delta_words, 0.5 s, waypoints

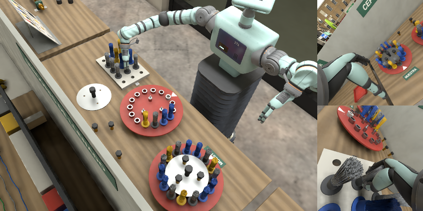R -151 1216 1213, 0 100 0, -2 0 -100, 20, tips 13 24 104, 20 57 105, 5 57 105. L 472 831 592, 0 100 0, 78 0 63, 81, tips 13 10 103, 18 -89 104, 3 -90 105. Base. Camera 1291, 4 80 59, 100 -4 0

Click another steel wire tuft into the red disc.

R up 56 near 1 tipaway 0 close 17t502517494i499491498m499491497 L left 1 B500500500
